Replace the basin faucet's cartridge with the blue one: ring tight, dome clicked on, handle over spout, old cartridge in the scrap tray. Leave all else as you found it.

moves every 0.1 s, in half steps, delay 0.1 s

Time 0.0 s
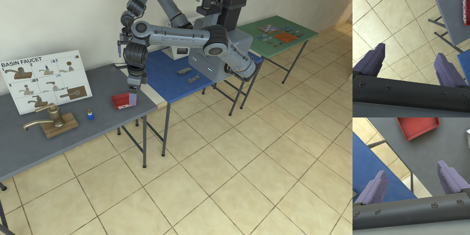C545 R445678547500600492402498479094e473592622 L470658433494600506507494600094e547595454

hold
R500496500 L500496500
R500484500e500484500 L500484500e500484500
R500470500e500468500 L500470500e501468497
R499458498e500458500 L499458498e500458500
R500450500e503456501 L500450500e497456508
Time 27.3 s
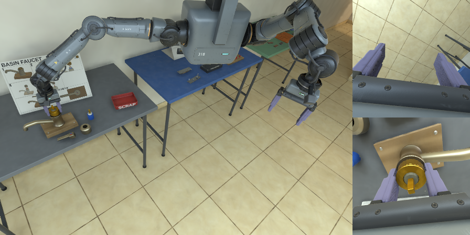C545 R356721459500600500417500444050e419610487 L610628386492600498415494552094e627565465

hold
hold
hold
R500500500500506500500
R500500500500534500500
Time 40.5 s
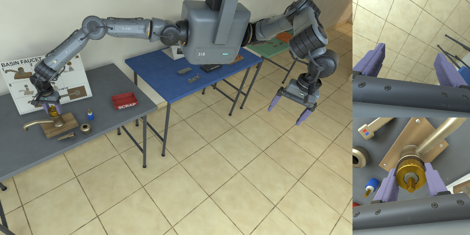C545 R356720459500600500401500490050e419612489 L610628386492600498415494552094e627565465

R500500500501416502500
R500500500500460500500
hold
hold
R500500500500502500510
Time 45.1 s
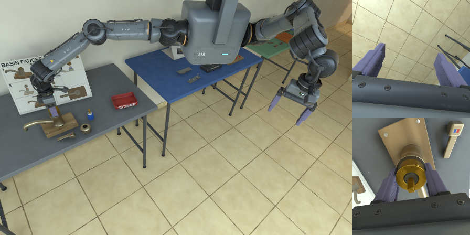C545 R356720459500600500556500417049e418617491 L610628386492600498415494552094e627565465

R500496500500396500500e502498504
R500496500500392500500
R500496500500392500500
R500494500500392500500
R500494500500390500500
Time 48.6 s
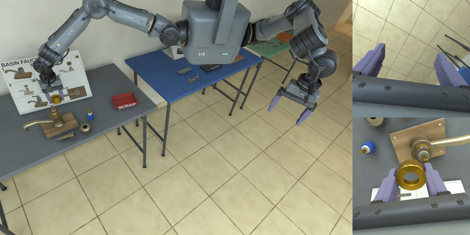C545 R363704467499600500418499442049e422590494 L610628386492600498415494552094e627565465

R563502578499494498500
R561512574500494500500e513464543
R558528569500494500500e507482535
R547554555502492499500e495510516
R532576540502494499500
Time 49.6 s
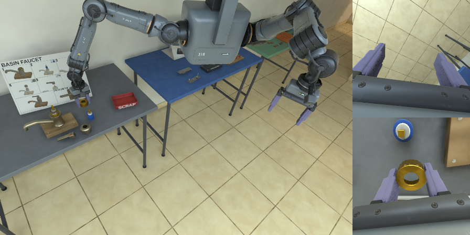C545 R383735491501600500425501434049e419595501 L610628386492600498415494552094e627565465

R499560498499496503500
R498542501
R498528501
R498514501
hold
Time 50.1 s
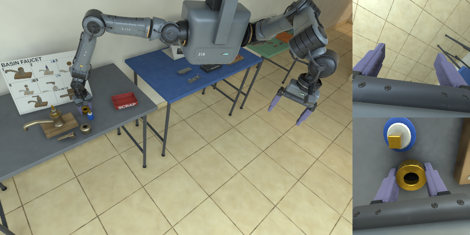C545 R383748491500600500427500432049e418609496 L610628386492600498415494552094e627565465

hold
R502502499500500500512
hold
hold
hold
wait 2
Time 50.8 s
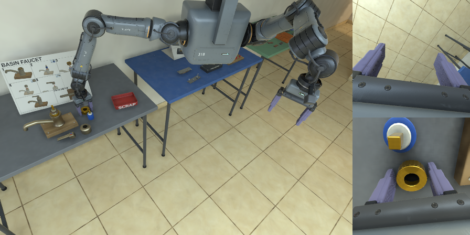C545 R383748491500600500427500432061e418609496 L610628386492600498415494552094e627565465

R500494500500500500505
R500474500
R500448500500504500500
R497420499495524498500e508428541
R499402498491544496500
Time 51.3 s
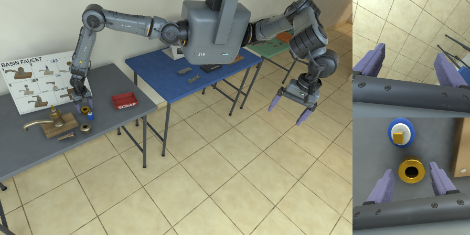C545 R383740491500600499424499435066e418604498 L610628386492600498415494552094e627565465

R501396497488556495500
R501396493486562494500
R490402485484568495500
R480412474483572498466
R466432457484572499500e518478552
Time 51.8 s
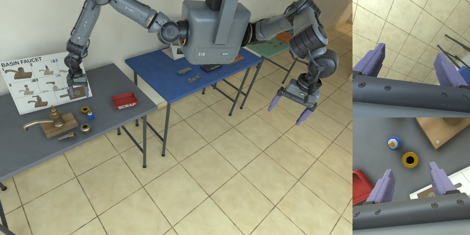C545 R382712488499599486401497488066e424582514 L610628386492600498415494552094e627565465

R452452442484572499500
R438472429484570504500
R430486422486568507500
R430496417486566507500
R432504421486562507500
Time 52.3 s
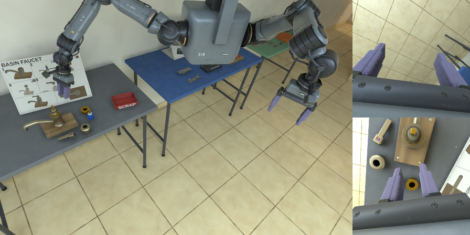C545 R366703470483596477415498553032e425583520 L610628386492600498415494552094e627565465

R445524438489548506500
R463544459493532504500
R482546478497516504500
R495536494
R498520501
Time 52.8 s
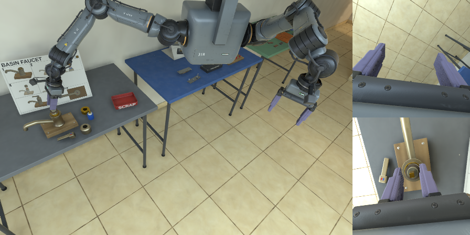C545 R356711458472594478437500578032e419596511 L610628386492600498415494552094e627565465

hold
hold
R501500502
R501500502500500500468
hold
hold
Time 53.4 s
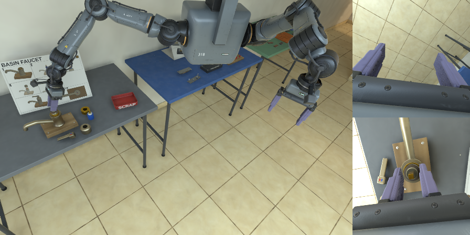C545 R355712458472593478437500577032e419597511 L610628386492600498415494552094e627565465

hold
hold
hold
R500498500
R500486500
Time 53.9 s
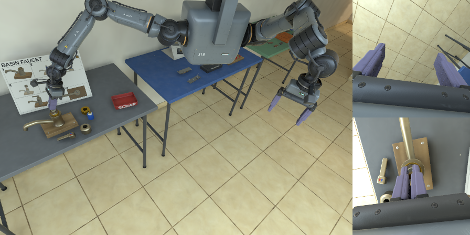C545 R355712458472593478437500577008e419597511 L610628386492600498415494552094e627565465

R500472500
R500464500
R504462503e507480521
R516458514500508500500
R534458527500518500500
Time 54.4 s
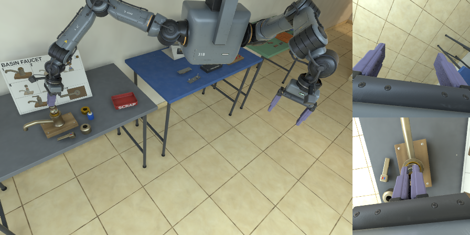C545 R356705458472593478437499577008e420593514 L610628386492600498415494552094e627565465

R559474544500526500500
R575492558499534498500
R582502566499538498500
R582502566500538500500
R582502563502538499500e522480543
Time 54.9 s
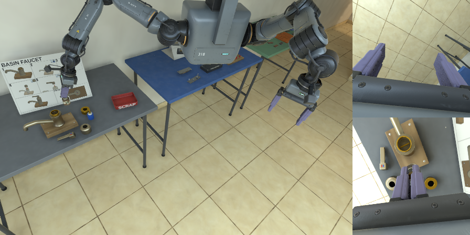C545 R372699471467593485460500592008e426583527 L610628386492600498415494552094e627565465

R583502565501538497500
R583504565500538500500
R583506565500538500500
R582512563501538497500
R581518564501538497500e507498514
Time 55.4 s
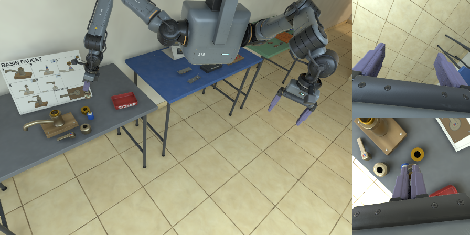C545 R395700489464593498495500600008e432577537 L610628386492600498415494552094e627565465

R581526564500536500500e502504508
R580534562500536500500e494512501
R579540560502536499500e486522494
R575544558502534499500
R573550554500532500500
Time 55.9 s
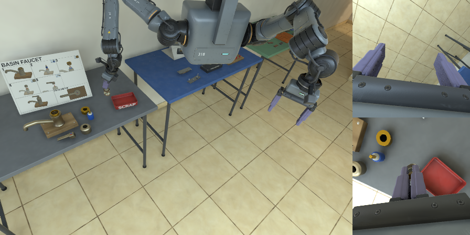C545 R418708506466593511530500595008e432579538 L610628386492600498415494552094e627565465

R566554549500530500500
R542556532502520499500
R518550513e474546475
R504530503
hold
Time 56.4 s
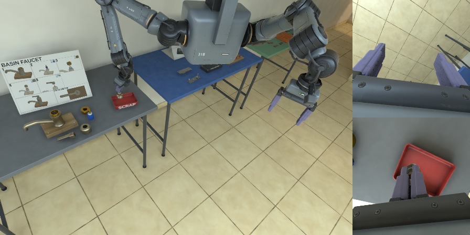C545 R431722517469593518550500587008e424591531 L610628386492600498415494552094e627565465

hold
hold
R500516500
R500534500497502499500
R502538499
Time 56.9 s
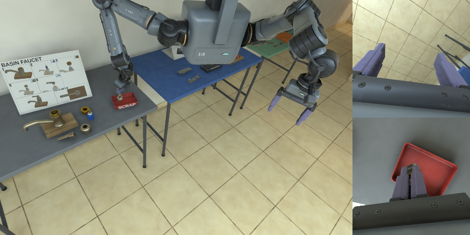C545 R431726517469593518550499587008e423593530 L610628386492600498415494552094e627565465

R500532500500500500500
R500526500
R500520500
R500510500e495508482
hold
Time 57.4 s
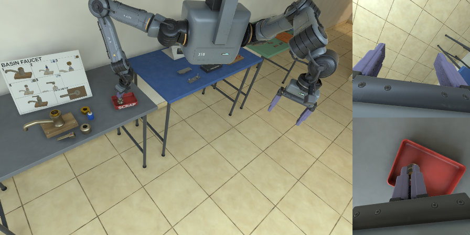C545 R432734517469593518550500587008e420600524 L610628386492600498415494552094e627565465

R500500500
R500500500
R500500500500500500512
hold
hold
hold
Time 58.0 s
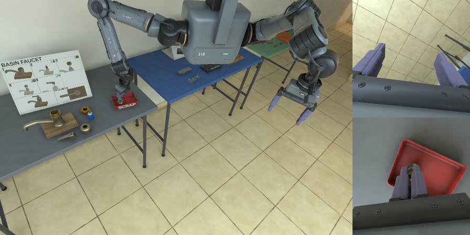C545 R431734517469593518550500587016e419600522 L610628386492600498415494552094e627565465

R500496500500500500534
R500478500
R495458496499500498500
R476454476497500495500
R455462453494500489500
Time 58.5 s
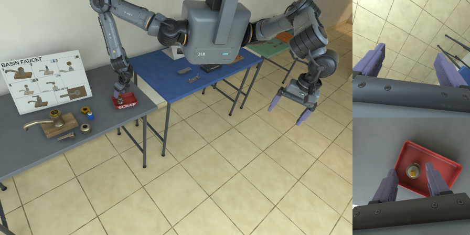C545 R431728516470594517550500586054e421596526 L610628386492600498415494552094e627565465

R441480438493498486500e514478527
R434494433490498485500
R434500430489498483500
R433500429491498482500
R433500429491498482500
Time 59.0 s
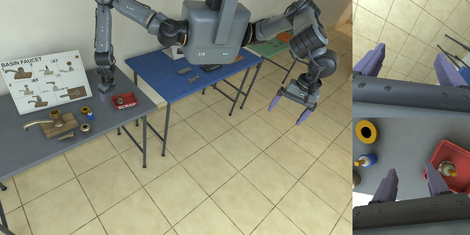C545 R414724498484598509549500587054e424591531 L610628386492600498415494552094e627565465

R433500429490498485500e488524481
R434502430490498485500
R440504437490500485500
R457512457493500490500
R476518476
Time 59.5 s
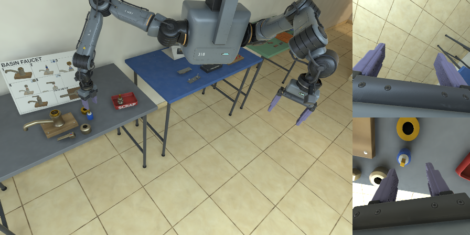C545 R396725480499600500548500588054e420597524 L610628386492600498415494552094e627565465

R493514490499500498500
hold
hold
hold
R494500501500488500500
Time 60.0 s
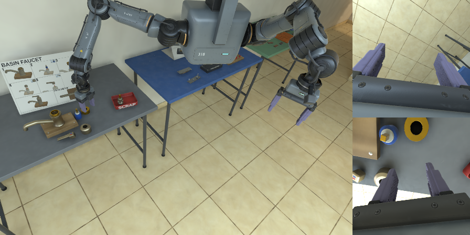C545 R395727478500600500548500588054e419600520 L610628386492600498415494552094e627565465

R489502501500474500500
R487502500500468500500
R487500500500464500500
R487500500501462502500
R487502500501464502500
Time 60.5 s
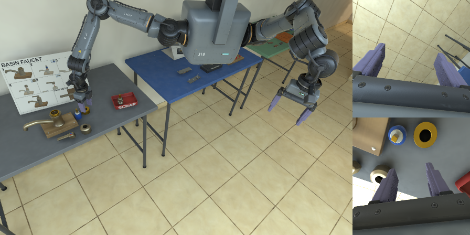C545 R391727478500600500523500597054e419599518 L610628386492600498415494552094e627565465

R486502498500464500500
R484500499500464500500e499502494
R484500499500464500500
R487500500500462500500
R487500500500462500500
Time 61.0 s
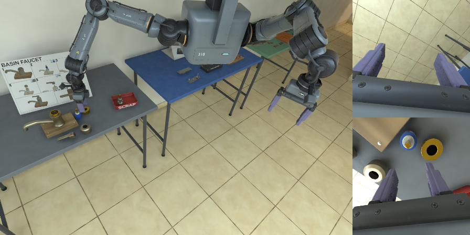C545 R387727478500600500488500599054e419599515 L610628386492600498415494552094e627565465

R487502500500464500500
R484502499500464500500
R484500499500464500500
R485500501500464500500
R487502500500464500500
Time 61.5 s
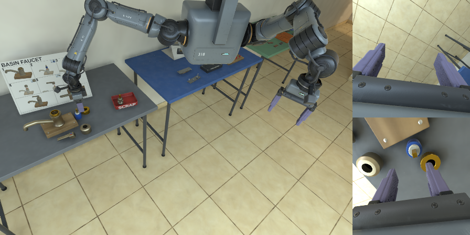C545 R383728478500600500454500589054e419598511 L610628386492600498415494552094e627565465

R486502498500464500500
R486504498500464500500
R485510501498464501500
R487522500498468501500
R494544501500482500500
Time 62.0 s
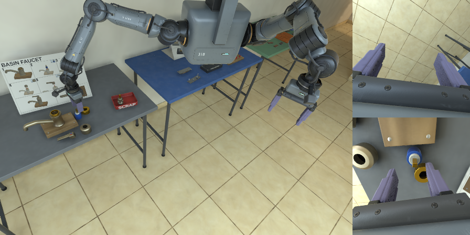C545 R379729478500600500426500568054e418599507 L610628386492600498415494552094e627565465

R500558500
R502552499
R499536498
R497518499
hold
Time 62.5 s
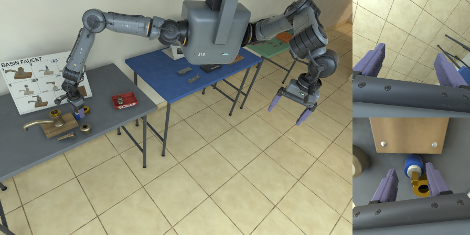C545 R379742478500600500423500564054e417608500 L610628386492600498415494552094e627565465

hold
hold
R500482500
R500462500e500476522
R498442501e504458534
R500434500500502500500e506454533
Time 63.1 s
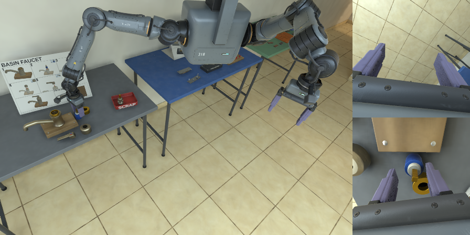C545 R379738478500600500423500564054e417606502 L610628386492600498415494552094e627565465

R496450500500512500500e505470522
R490474498500522500500e502490512
R491490500502524499500
R491498500502522499500
R495502498500512500500
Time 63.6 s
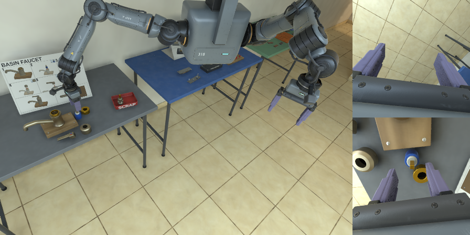C545 R377727478500600500432500573054e418599508 L610628386492600498415494552094e627565465

R500502500500504500500
R500500500
hold
R500504500
R501520502
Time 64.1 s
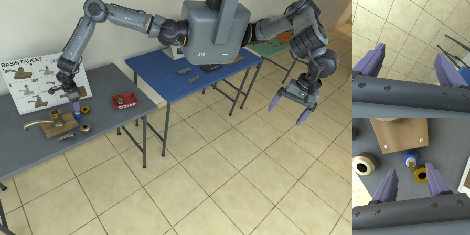C545 R376727478500600500437500577054e418600508 L610628386492600498415494552094e627565465

R500540500
R500552500
R502554499
R500544500
R500532500
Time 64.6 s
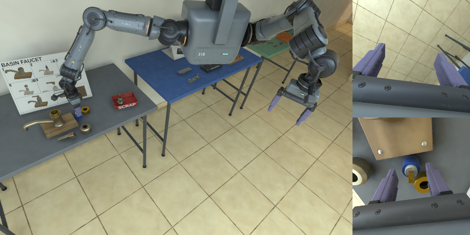C545 R377739478500600500437500577054e417607503 L610628386492600498415494552094e627565465

R500516500
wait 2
R500500500
R500500500500500500460
R500500500500500500460
R500500500500500500460
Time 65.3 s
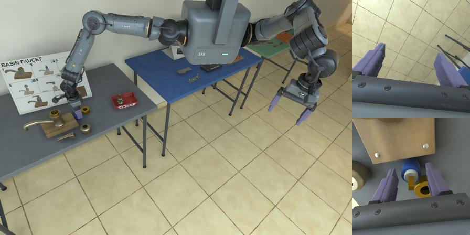C545 R377742478500600500437500577054e417610500 L610628386492600498415494552094e627565465

hold
R500500500500500500461
hold
R500496500
R500476500
